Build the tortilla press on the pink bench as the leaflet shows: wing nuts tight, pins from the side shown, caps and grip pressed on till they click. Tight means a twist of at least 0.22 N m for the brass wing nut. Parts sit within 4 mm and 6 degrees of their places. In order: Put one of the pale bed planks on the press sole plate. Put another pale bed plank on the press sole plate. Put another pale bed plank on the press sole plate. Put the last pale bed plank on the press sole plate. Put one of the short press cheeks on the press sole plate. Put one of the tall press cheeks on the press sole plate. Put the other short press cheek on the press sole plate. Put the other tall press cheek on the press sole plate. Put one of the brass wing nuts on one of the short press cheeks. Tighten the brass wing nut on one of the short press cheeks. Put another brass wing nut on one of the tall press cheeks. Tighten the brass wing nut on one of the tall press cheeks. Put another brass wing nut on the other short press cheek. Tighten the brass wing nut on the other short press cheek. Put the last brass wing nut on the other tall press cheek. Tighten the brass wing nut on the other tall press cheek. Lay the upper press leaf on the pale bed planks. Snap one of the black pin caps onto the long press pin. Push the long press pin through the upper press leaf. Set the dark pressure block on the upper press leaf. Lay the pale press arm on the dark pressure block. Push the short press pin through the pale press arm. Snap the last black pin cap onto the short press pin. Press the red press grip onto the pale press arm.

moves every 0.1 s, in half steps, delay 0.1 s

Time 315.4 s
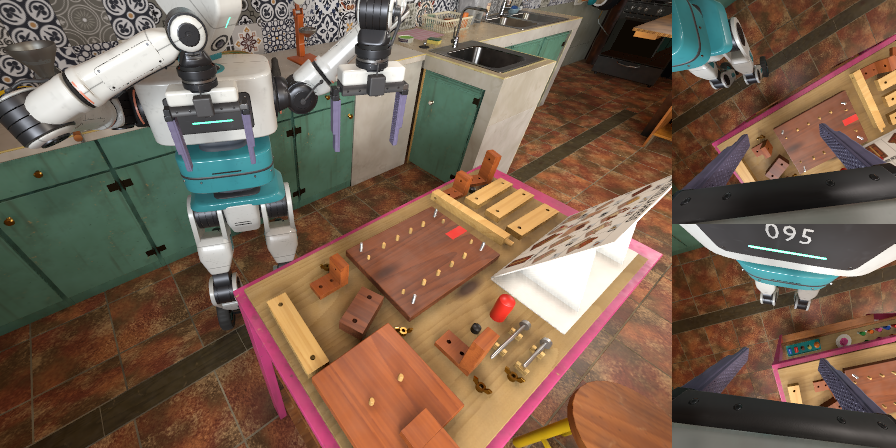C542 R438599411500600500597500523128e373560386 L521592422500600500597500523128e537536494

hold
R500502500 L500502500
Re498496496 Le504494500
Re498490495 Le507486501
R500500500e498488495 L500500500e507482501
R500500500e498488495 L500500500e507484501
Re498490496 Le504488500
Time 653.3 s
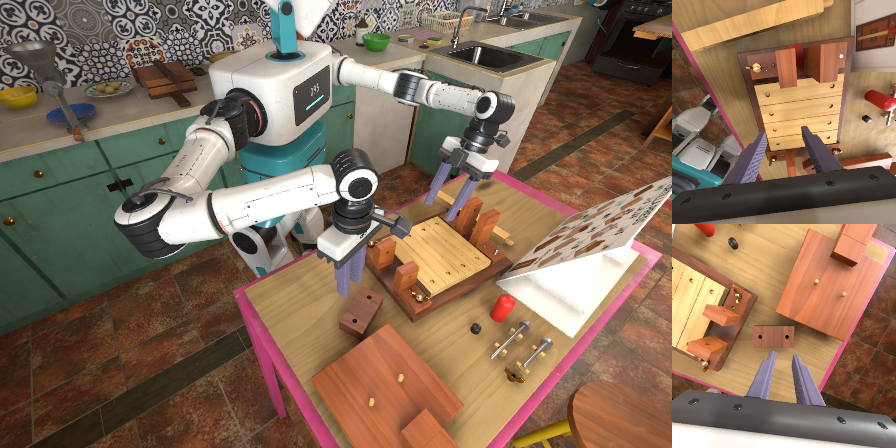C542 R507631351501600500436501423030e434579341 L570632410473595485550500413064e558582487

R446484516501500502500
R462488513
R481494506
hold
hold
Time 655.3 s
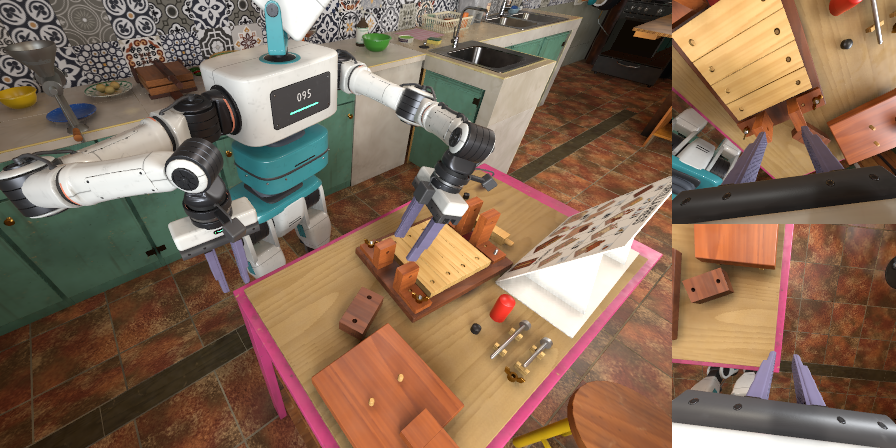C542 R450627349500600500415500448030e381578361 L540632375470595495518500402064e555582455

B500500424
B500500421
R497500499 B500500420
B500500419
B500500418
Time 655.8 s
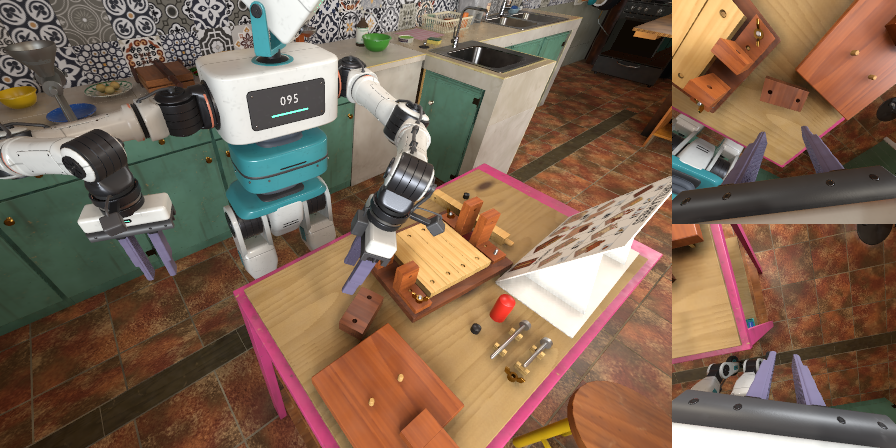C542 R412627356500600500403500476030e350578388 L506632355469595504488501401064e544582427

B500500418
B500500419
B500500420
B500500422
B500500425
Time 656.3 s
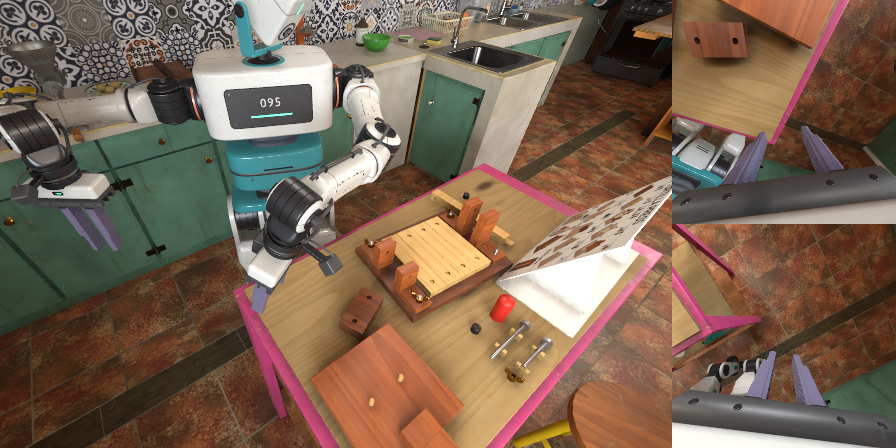C542 R376627376500600500400500507030e327578425 L465632346472595514458501409064e524582402

B500500428
B500500432
R502500499 B500500437
B500500443
B500500448
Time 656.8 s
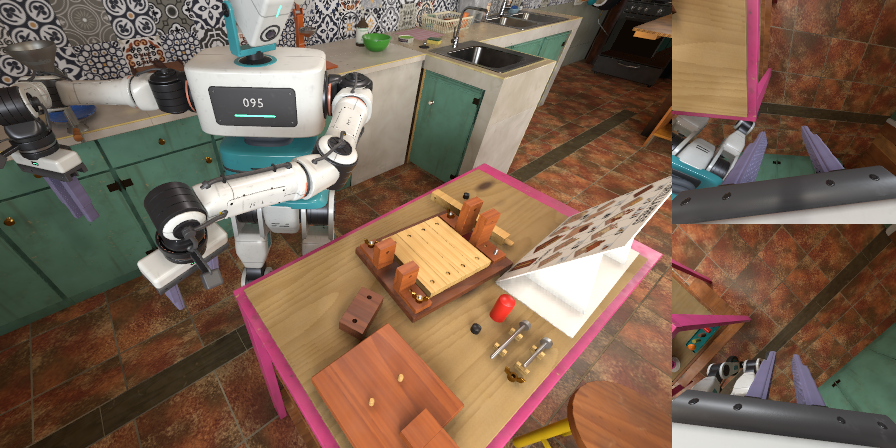C542 R352627400500600500405500533030e318578461 L431632348477595520436501423064e501582387

B500500454
B500500460
L502500499 B500500467
R502500499 B500500473
B500500481
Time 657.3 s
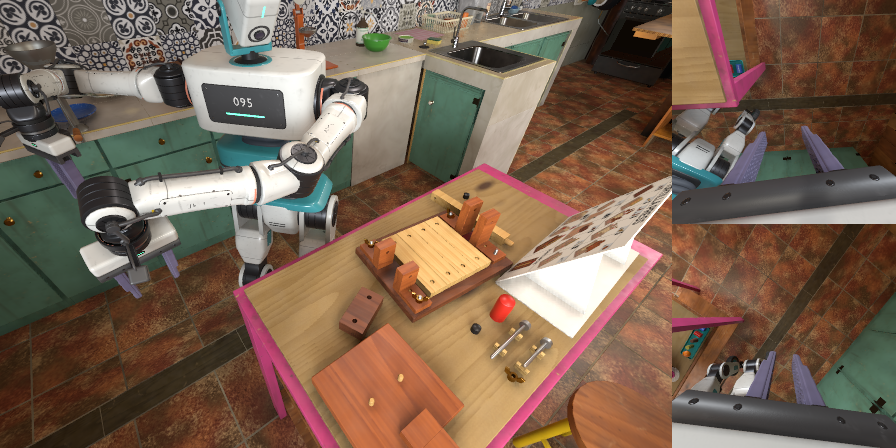C542 R342627417500600500412500547030e317578485 L411632353480595523425500434064e485582381

B500500488
R501500497 L502500499
hold
hold
hold
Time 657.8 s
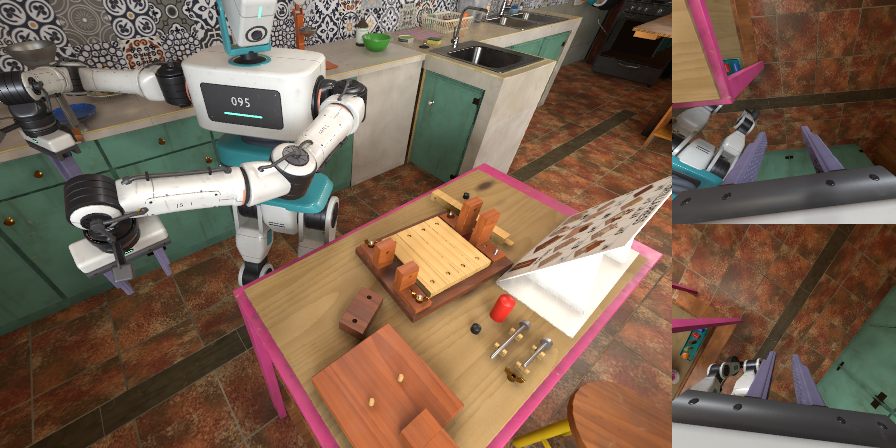C542 R340627420500600500413500550030e317578490 L407632355481595524423500437064e482582379

hold
L524504496499500498462
L552506490497500497500
L576508484496498495500
L591512483496498495500
L599512482496498495500
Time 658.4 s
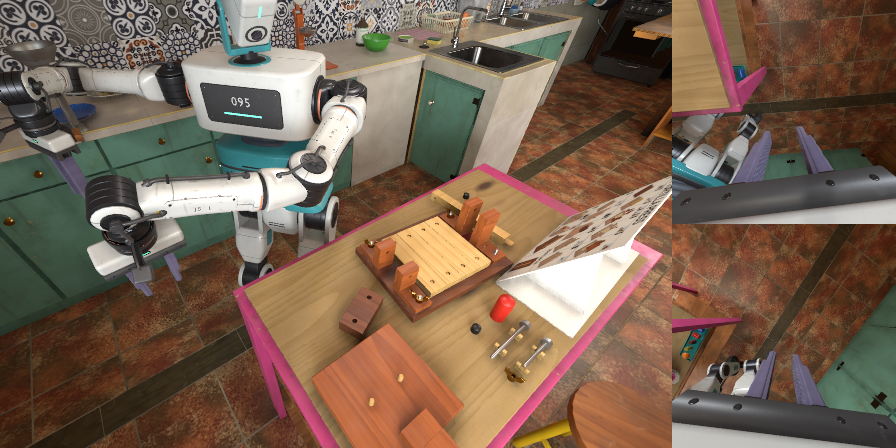C542 R340627420500600500413500550030e317578490 L417633353483596522423500436036e491585376

L603512480495500494500
L603512480495500494500e583504496
L603514480495498494500
L603512480495498494500
L603512480497500493500
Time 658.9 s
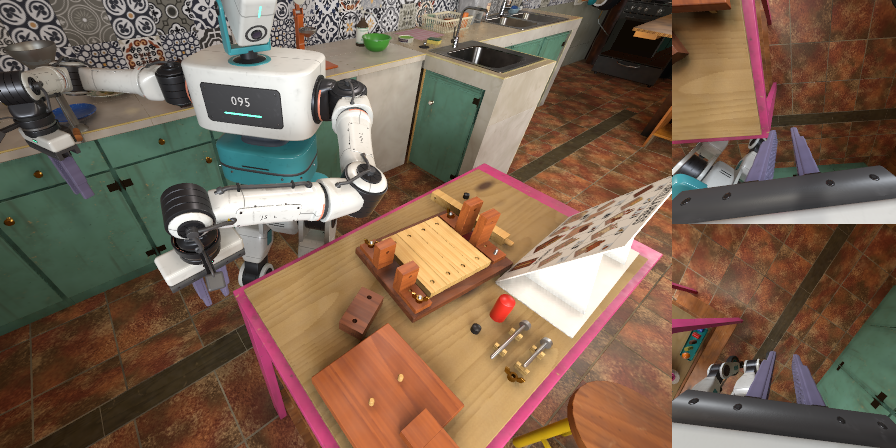C542 R340627420500600500413500550030e317577490 L448637347487598515424500435026e521589375

L600512479497500493500
L600512479495498494500
L603512480495498494500
L603512480495498494500e571496525
L603512480495498494500e567492527
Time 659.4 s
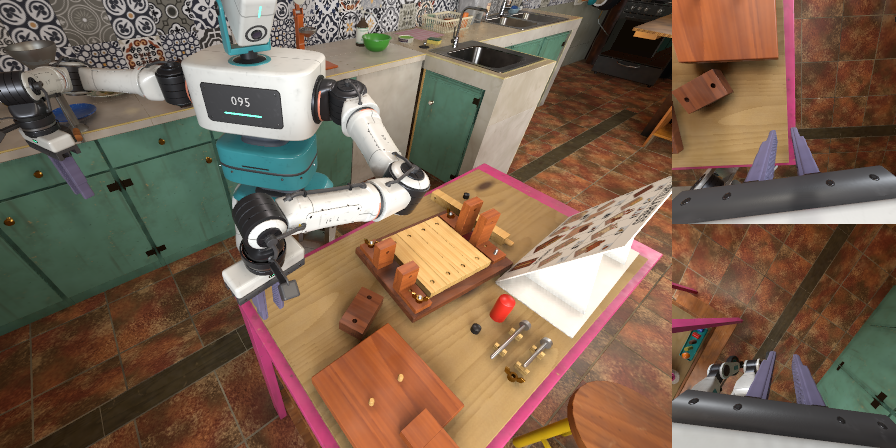C542 R340627420500600500413500550030e317577490 L473640342492599511425501434026e537590379

L603512480492498492500
L603512480492498492500
L600512479495500494500
L600512479495500494500
L603512480495498494500
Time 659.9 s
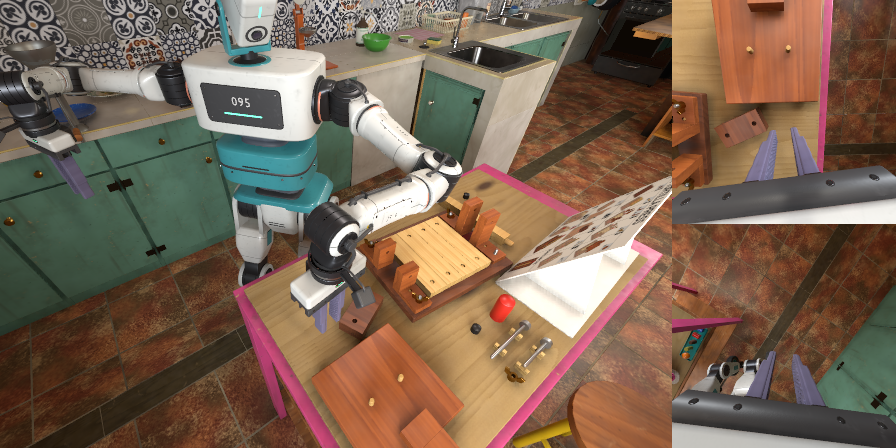C542 R340627420500600500413500550030e317578490 L502643336498600504426501433026e554589387

L603512480493498494500
L602512479493498494500
L603512480493498494500
L602510479493498494500
L601510481493498494500e527490525
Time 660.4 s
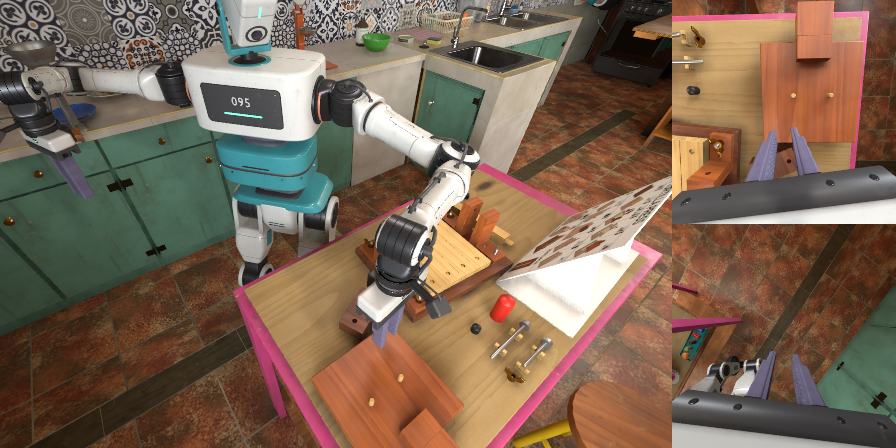C542 R340627420500600500413500550030e317578490 L530647330503600499427501432026e565589396

L601512481492498492500e523490523
L602512479492498492500e521490521
L602512479493498494500
L603510480493498494500
L603512480493498494500
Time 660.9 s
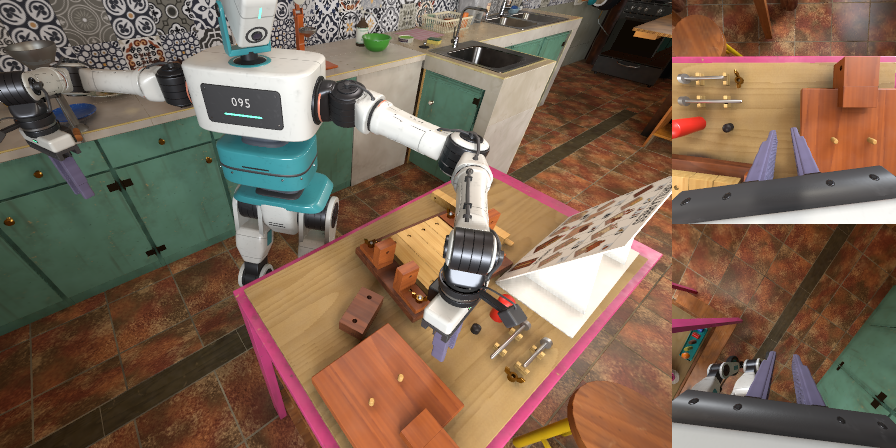C542 R340627420500600500413500550030e317578490 L559650325508599493428501430026e571586403

L602510479493498494500
L598510480493498494500
L585510484493500494500
L570508486495500494500
L548504490
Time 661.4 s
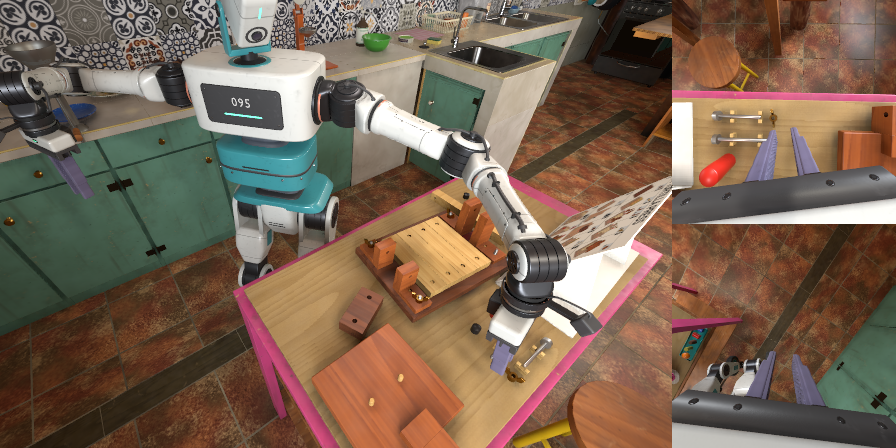C542 R340627420500600500413500550030e317578490 L586653320512598487429500429026e572587403

L527502492497500497500
L512502497
L506500499
hold
hold
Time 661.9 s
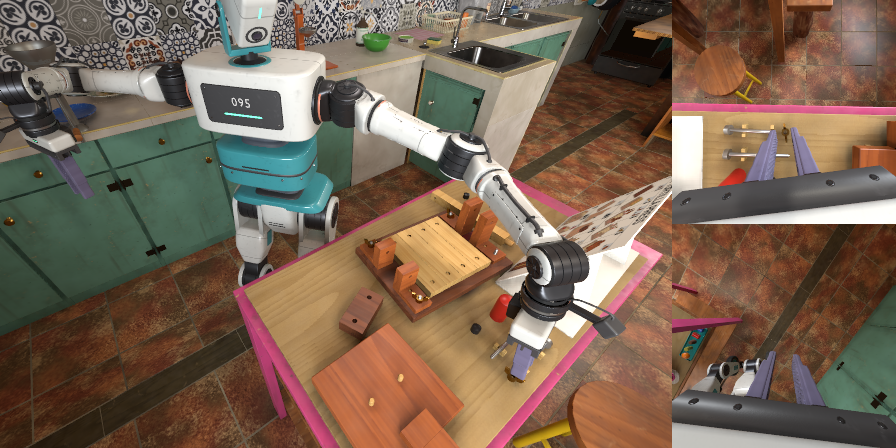C542 R340627420500600500413500550030e317578490 L593654318514598485429500429026e571587402

hold
hold
L497516499
L497532497500502500500
L497534499
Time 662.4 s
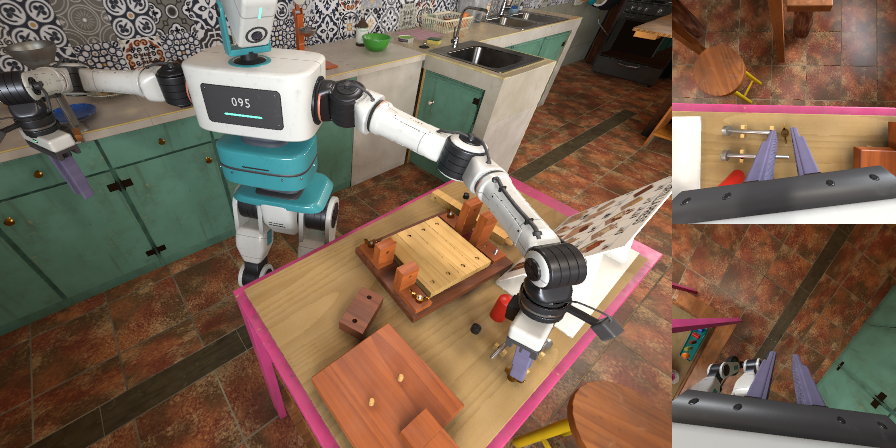C542 R340627420500600500413500550030e317578490 L593656318515598485429500429026e571588402

L500530500500502500500
L500528500
L500524500
L500522500500500500474
hold
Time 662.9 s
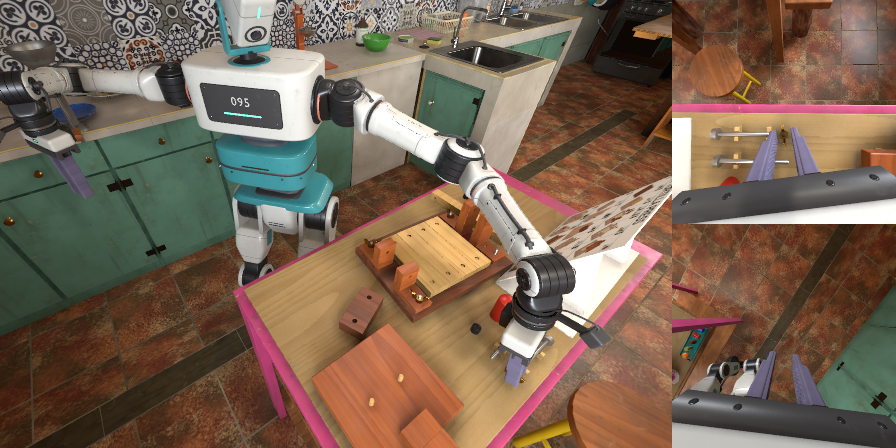C542 R340627421501600500413501550030e317578490 L593661318515598484428500430025e570590402

L503520501
L503504501
hold
hold
hold
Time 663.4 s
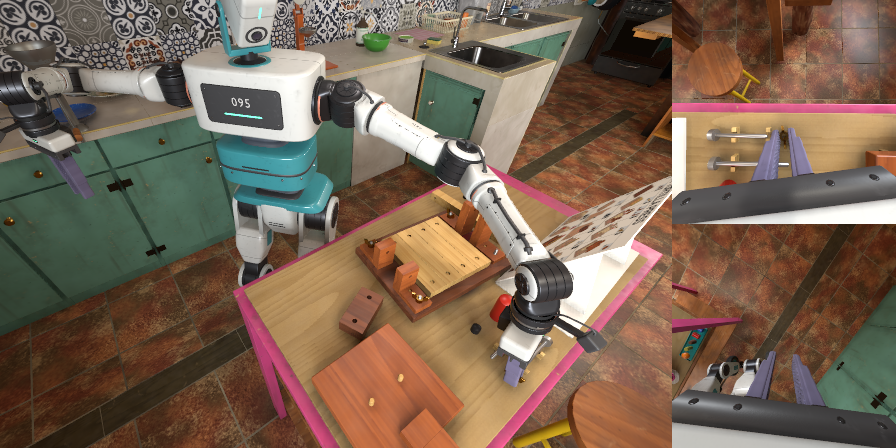C542 R340627420500600500413500550030e317578490 L593664318514598485428500430015e570591402

hold
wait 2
L500478500500498500500
L500456500501492502500
L498444505499472507500
L494442511499452512500
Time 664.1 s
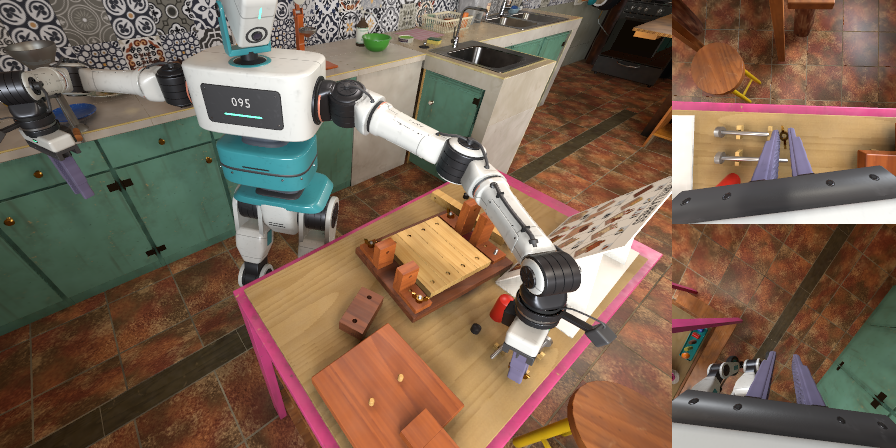C542 R340627420500600500413500550030e317578490 L593658318514598486432499426015e570589402

L492442526499438513500e511472510
L487444539498432516500e522476525
L482458554500430515500e529488540
L478476564502428514500e533490549
L477490572502428514500
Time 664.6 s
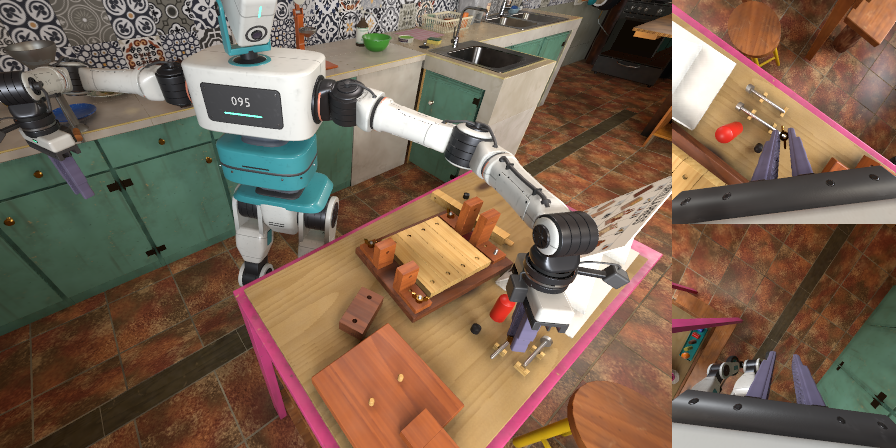C542 R340627420500600500413500550030e317578490 L589644328509599491488492401015e575584407

L479498575504430514500
L483500575506430513500
L488502576505428511500
L494502575505428511500
L501502576507428510500
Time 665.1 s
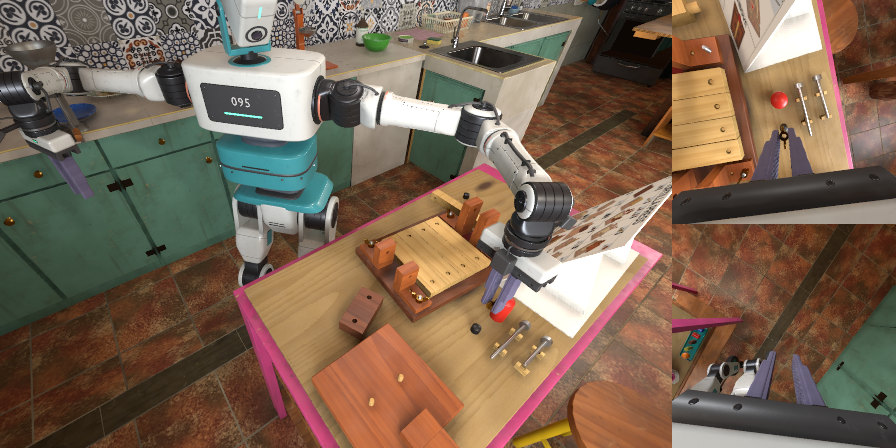C542 R340627420500600500413500550030e317578490 L585643348503600496554496416015e584580424

L507502576509428509500
L513502573509428509500
L521500572510428507500
L529500570511430504500e506484548
L534500566511430504500
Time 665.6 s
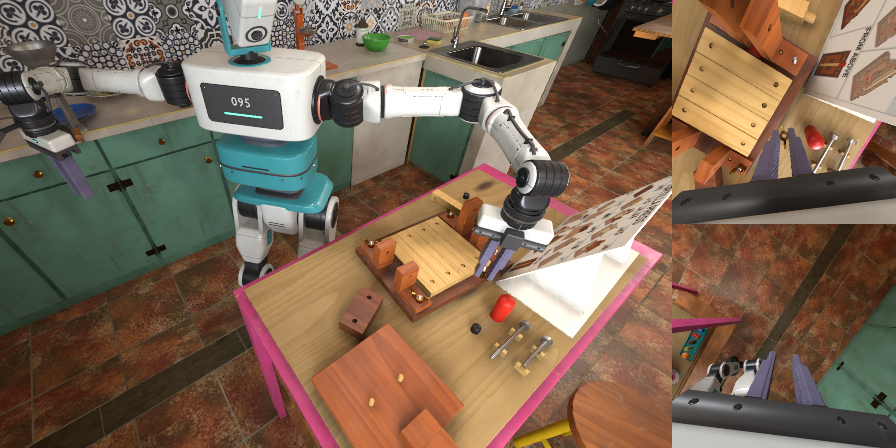C542 R340627420500600500413500550030e317578490 L589643369496600503595505469015e588572440

L538500562511428504500
L544500559512428503500
L547500556514430502500
L548502553515432500500
L550506552515434500500
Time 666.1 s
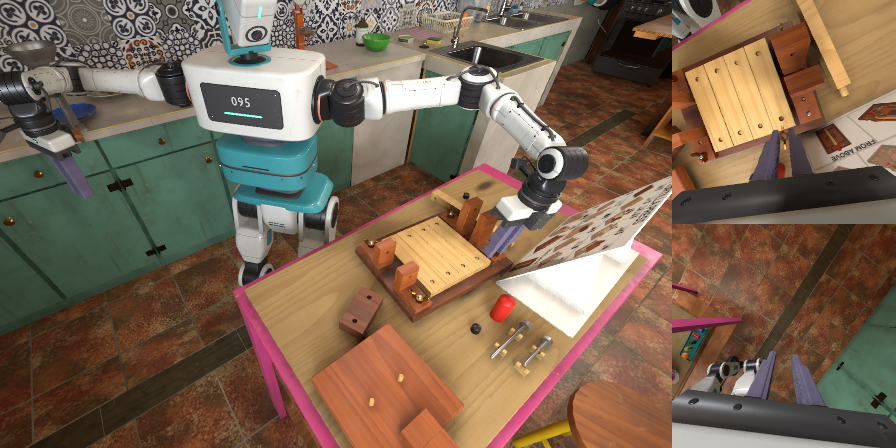C542 R340627420500600500413500550030e317578490 L600643385489599509593507537015e588568450

L541512543513442499500
L532518532512454497500
L517518519510468498500
L506514508504482500500
L503508503502492499500
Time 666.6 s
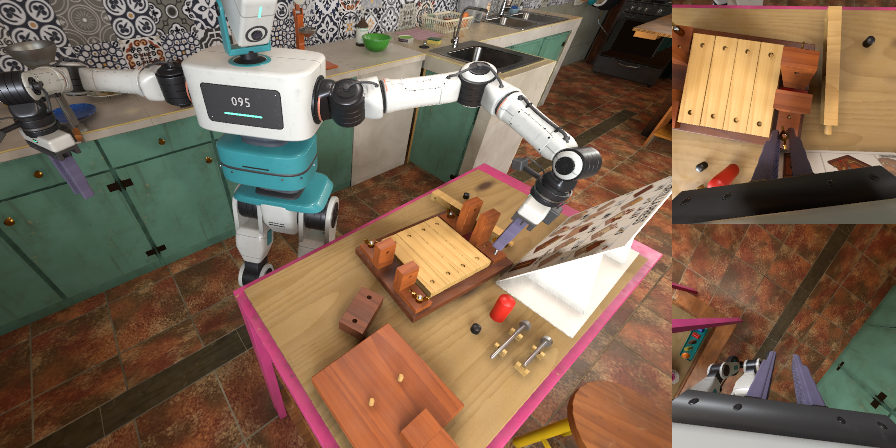C542 R340627420500600500413500550030e317578490 L609647394484598514568500574015e588567452

L503504501
L499502498500498500500
hold
hold
hold
L501502502500498500500
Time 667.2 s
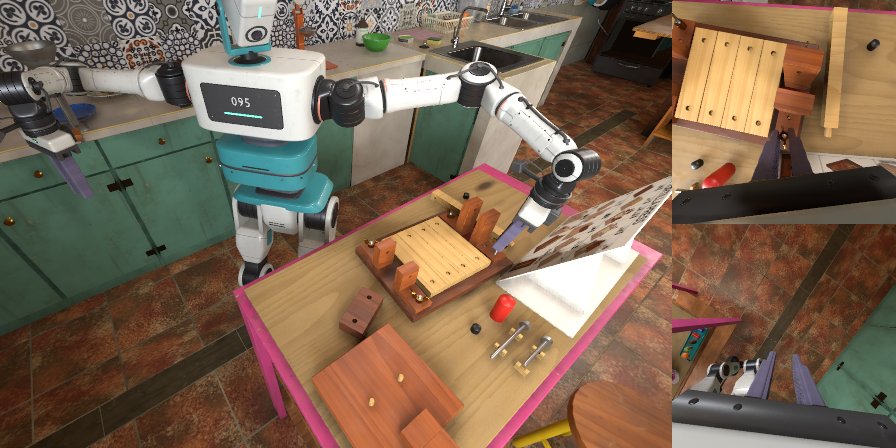C542 R340627420500600500413500550030e317578490 L609648394484598514565500576015e588567451

L503506501500496500500
L503508501499496498500
L500510500502496499500
L500510500502498499500
L500510500
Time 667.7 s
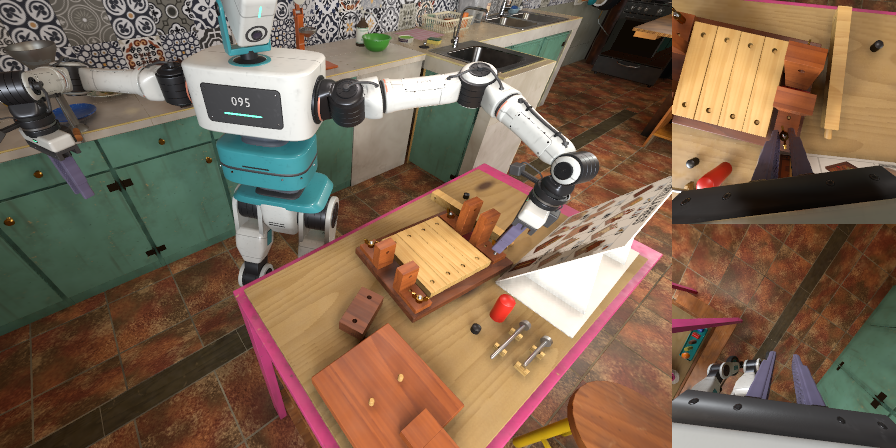C542 R340627420500600500413500550030e317578490 L609650394484598514563499578015e588567451

L500510500
L499510498
L499512498
L499510498
L499508498
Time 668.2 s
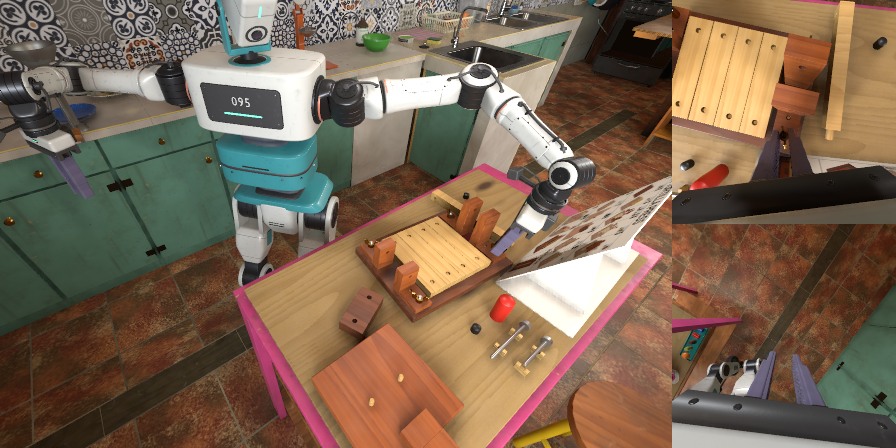C542 R340627420500600500413500550030e317578490 L609653395484598514563499578015e588567451

L499504498498500501500
hold
hold
L499500498500530500500
L499500498500560500500
L499502498498578501500e502510495
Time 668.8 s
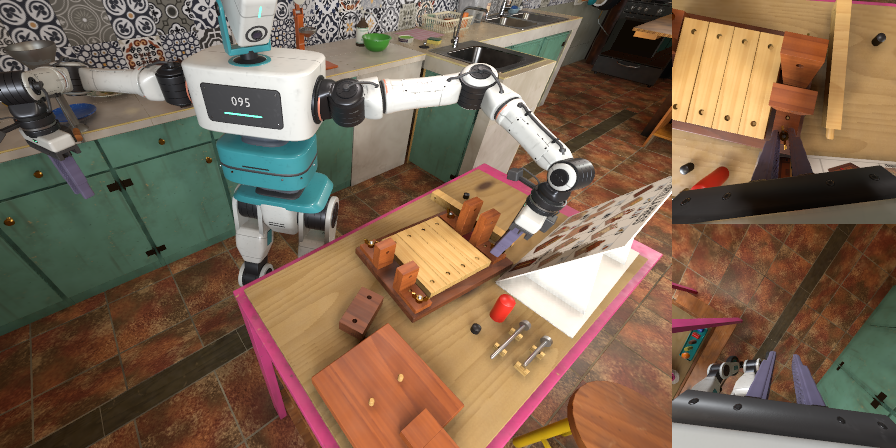C542 R340627420500600500413500550030e317578490 L609653395486598515570499572015e588568450

L499502498498590501500
L499502498500590500500
L499502498500582500500
L499502498499560503500
L498502496499538503516
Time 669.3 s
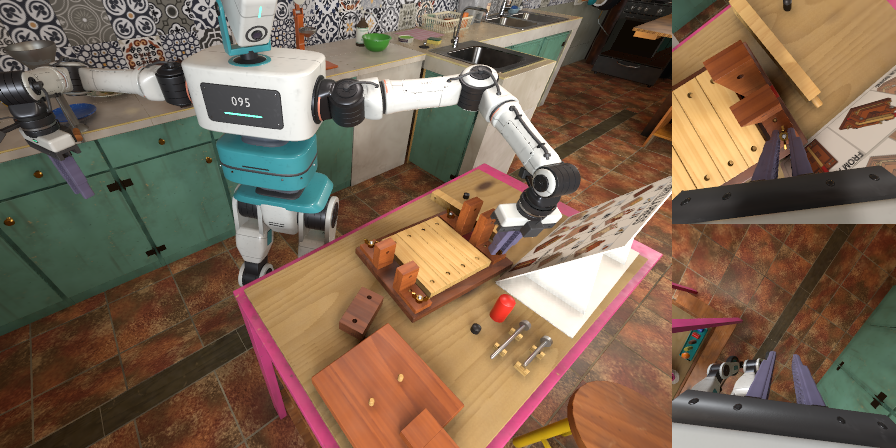C542 R340627420500600500413500550030e317578490 L610653395501598521600499502015e588568450

L498502496500518500500
L497502497500506500500
hold
L501500502498500501500
L503496501492500501500
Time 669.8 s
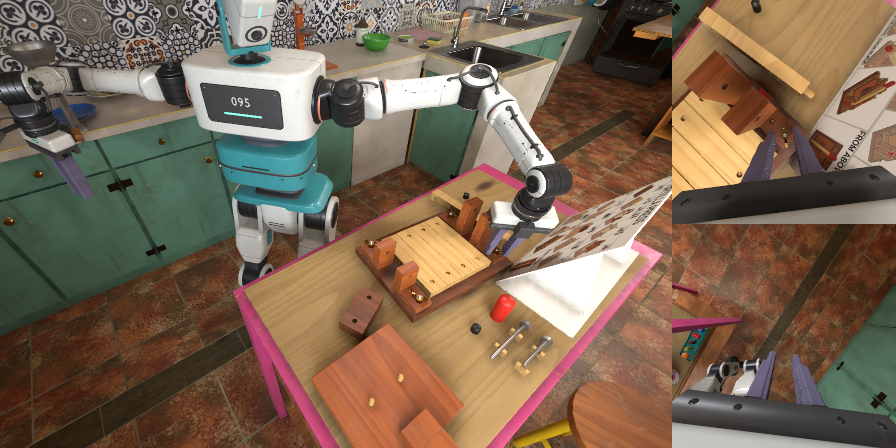C542 R340627420500600500413500550030e317578490 L609654394504598521599499484031e588568450

L502494499484500503500
L500492500480500504500
L498492501478500505500
L500492500482500504500
L500494500486492502500
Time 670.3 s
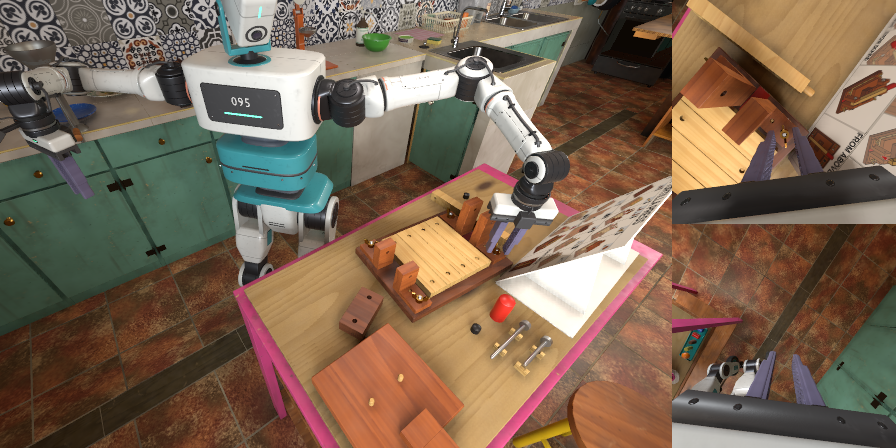C542 R340627420500600500413500550030e317578490 L609652394501600505599500484031e587565461

L499498498492458501500
L500500500498426501500
L500500500500444500500e500500500
hold
hold
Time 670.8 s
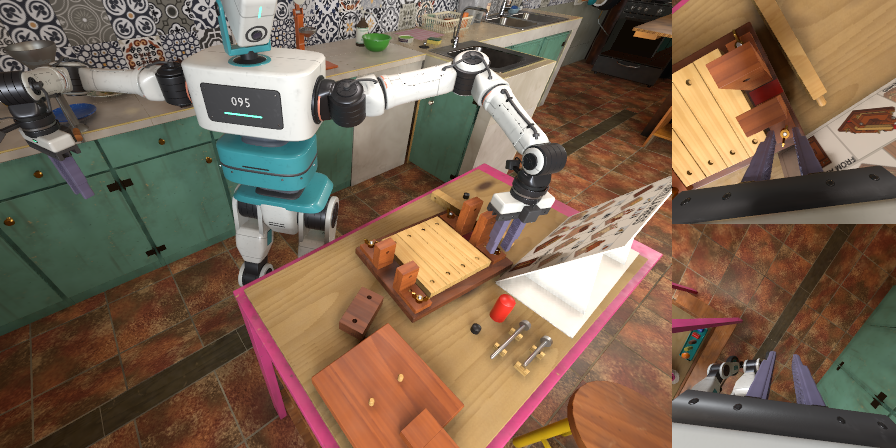C542 R340627420500600500413500550030e317578490 L609651394500600500598500522031e586564463

hold
L501500522500486500500
L503500540500470500500
L508500538500466500500
L515500524500466500500
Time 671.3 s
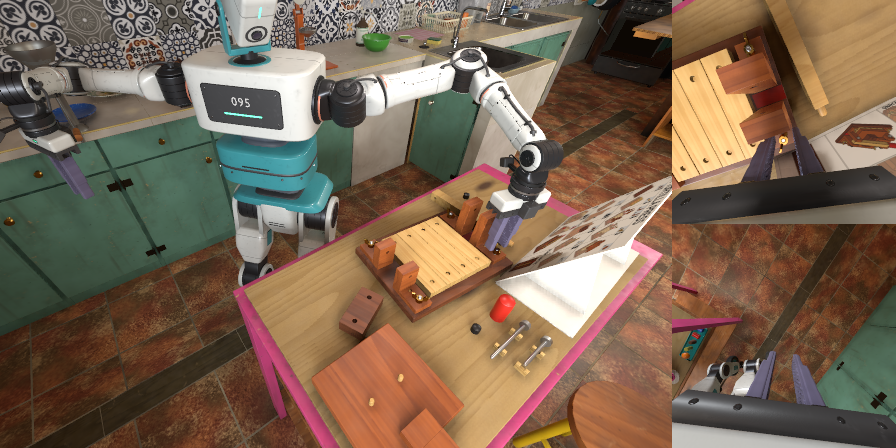C542 R340627420500600500413500550030e317578490 L610651399500600500594500533031e586563467

L518502516500466500500
L520502511501468502500
L527500497500480500500
L531500477
L530500465500498500500
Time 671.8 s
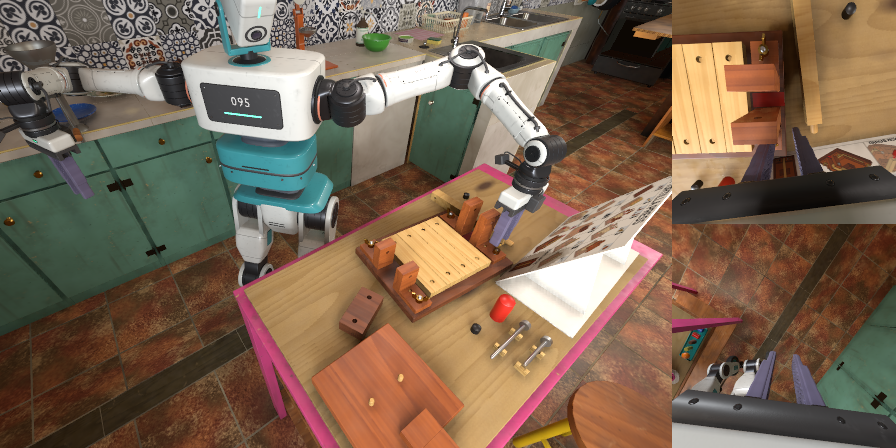C542 R340627420500600500413500550030e317578490 L614651402500600500581500558032e585562468

L527500457499498498500
L505502463
L485500472
L475500478
L469500483
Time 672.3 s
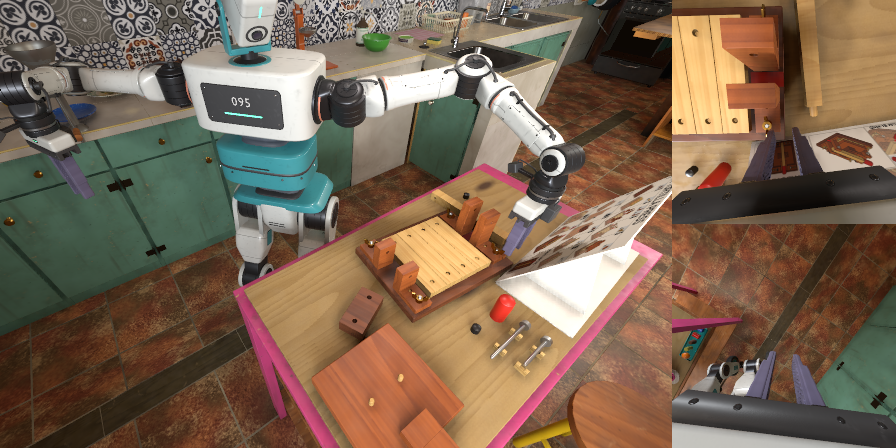C542 R340627420500600500413500550030e317578490 L618652394500600500581500559031e587565459

L466500502
L468500521
L479500521
hold
hold
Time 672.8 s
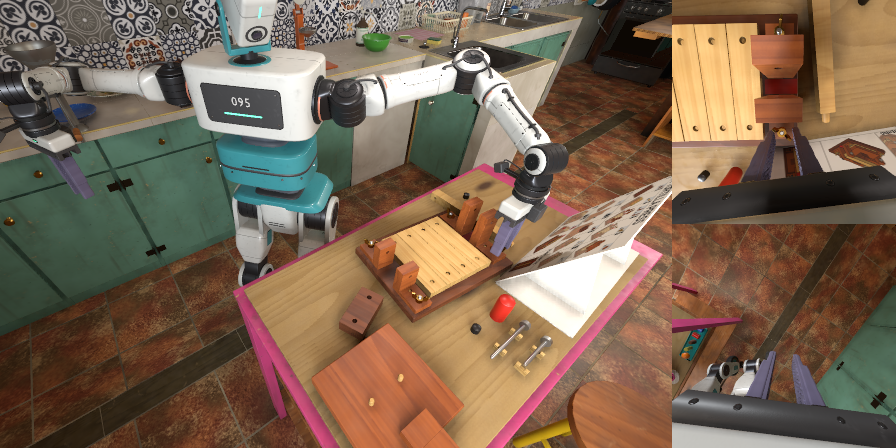C542 R340627420500600500413500550030e317578490 L611652394501600499581500559032e586563463

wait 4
L501500502
hold
hold
L494500520e497502519
L488500538
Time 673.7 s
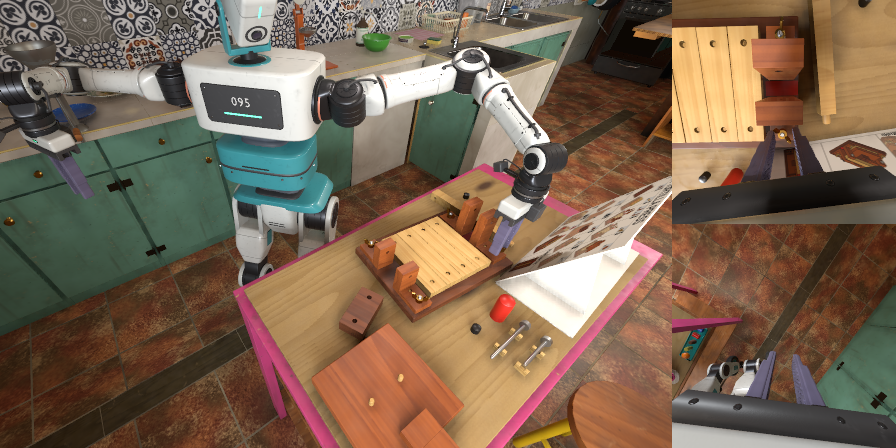C542 R340627420500600500413500550030e317578490 L610652395500600500581500559032e586563463

L497500538
L514498527
L523500518
L531500515
L533500496
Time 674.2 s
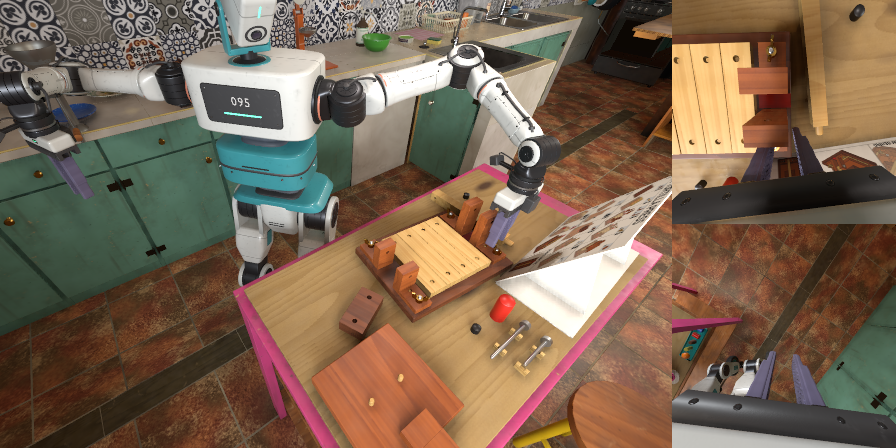C542 R340627420500600500413500550030e317578490 L611652402500600500581500559032e585562469

L532500475
L529502461
L524502456
L505500463
L486500473
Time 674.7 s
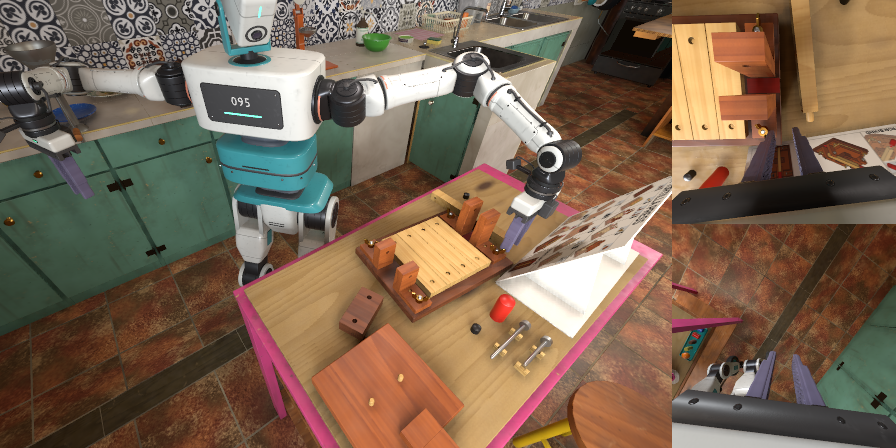C542 R340627420500600500413500550030e317578490 L619652396500600500581500559031e587565461

L476500480
L469500485
L466500502
L464500523
L468500536
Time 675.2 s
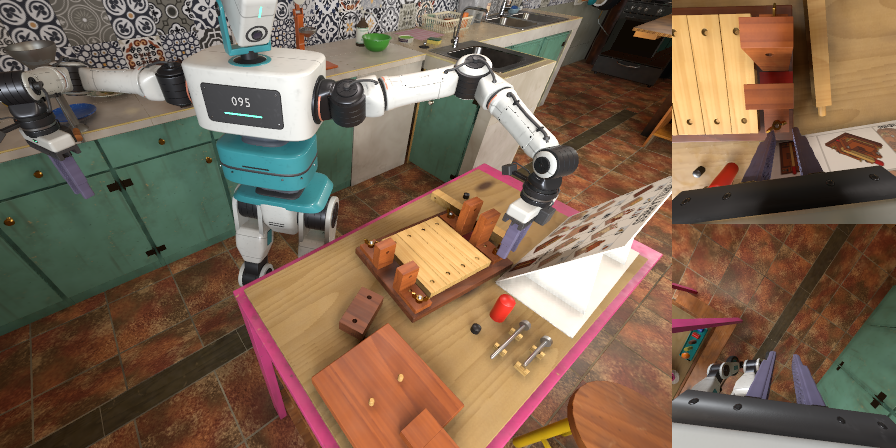C542 R340627420500600500413500550030e317578490 L614652393501600500581500559031e587565460

L477500546
L497500538
L514500527
L524502520
L531502517
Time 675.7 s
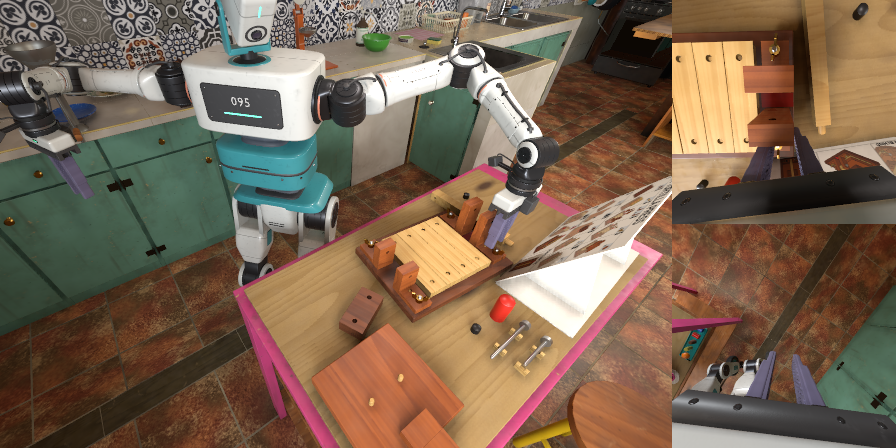C542 R340627420500600500413500550030e317578490 L610652401500600499581501559032e585562469

L536500497
L535500476
L529500463
L523500459
L503502463
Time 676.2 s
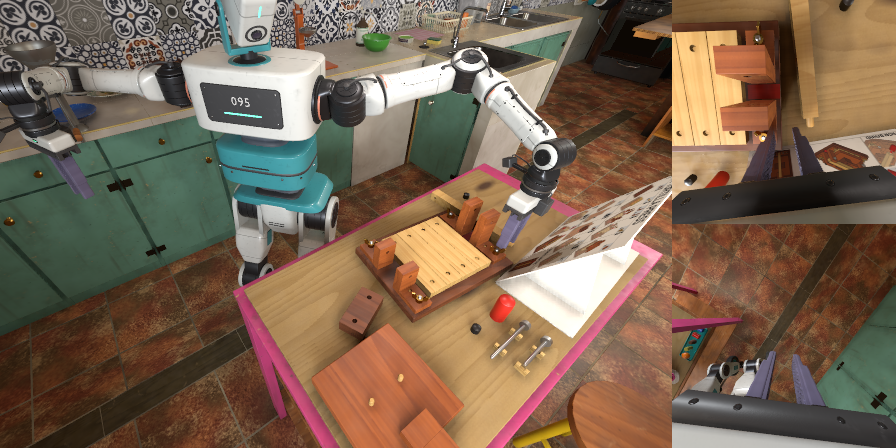C542 R340627420500600500413500550030e317578490 L618652399499600500581500559031e586564464

L488500473
L477500477
L470500483
L466500502
L468500521
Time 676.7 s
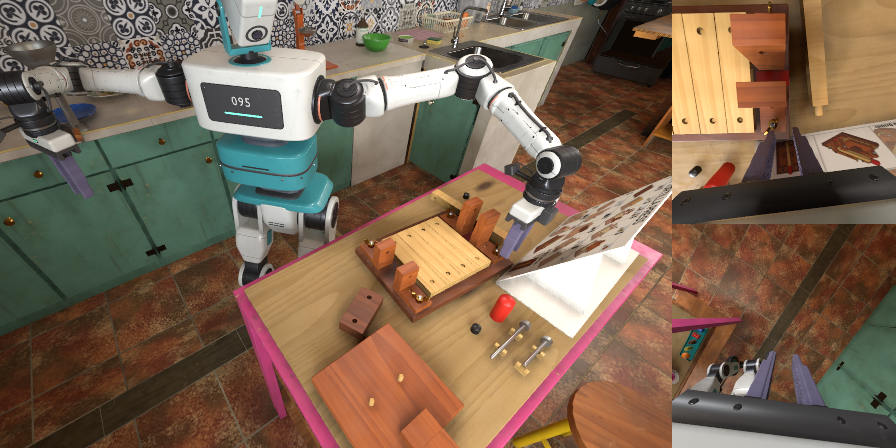C542 R340627420500600500413500550030e317578490 L615652392500600500581500559031e587565459

L478500519
L490500511e500504509
hold
hold
hold
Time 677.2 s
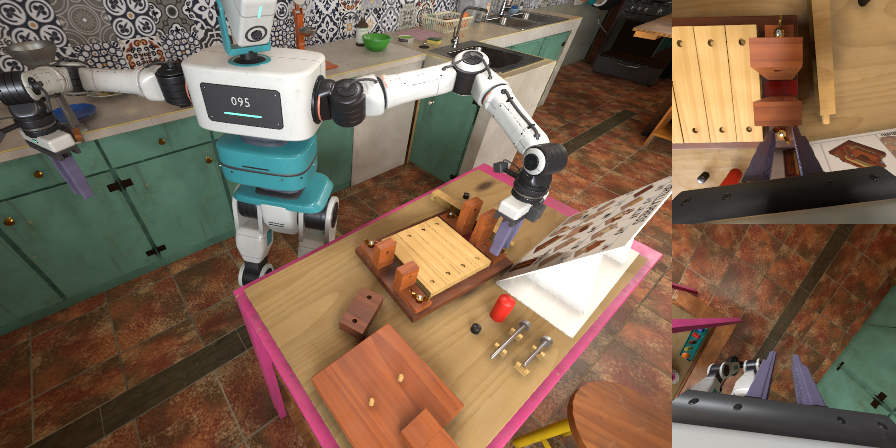C542 R340627420500600500413500550030e317578490 L611652395500600500581500559032e586564463

L491500519
L486500537
L497500538
L512500527
L524500520
